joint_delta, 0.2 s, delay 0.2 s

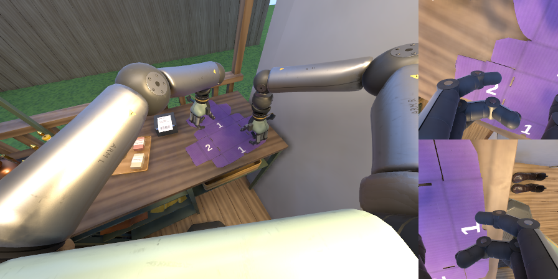R joints 105 38 -125 94 -73 14 -62, 515 -290 85, -16 -8 -98, -89 -42 18, 59, tips 0 -98 130, 23 -7 135, 0 -22 98, -23 -7 135. L joints 101 -22 -143 40 -68 51 -83, 620 -21 122, -11 13 -99, 56 -81 -17, 59, tips 0 98 131, 23 7 135, 0 22 97, -23 7 135. Torso joints 760. Base. Head -7 53. Camera 132 -10 656, 59 -7 -80, -12 -99 0

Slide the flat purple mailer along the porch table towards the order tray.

R500500499497500501497500t500500500i500500501m500500500r500500501 L485489485478505504511499t500500500i500500501m500500500r500500501 B500500500 E499501
